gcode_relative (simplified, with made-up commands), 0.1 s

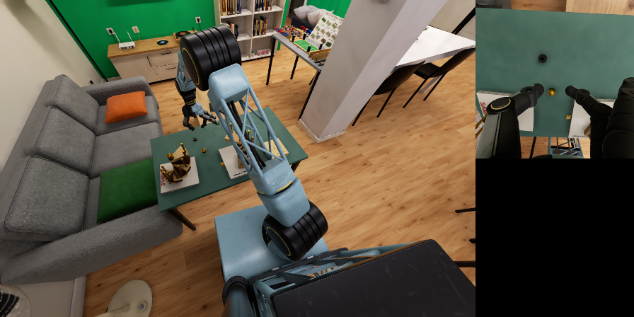R 785 247 913, -1 0 -100, 11 -99 0, 41, tips 0 -33 176, 30 123 159, 0 31 178, -30 124 157. Base. Camera 9 186 1638, 54 -14 -83, -25 -97 0

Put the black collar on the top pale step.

G91 G1 X7.6 Y12.1 Z-21.9 A0.0 B0.0 C0.0 S40.6
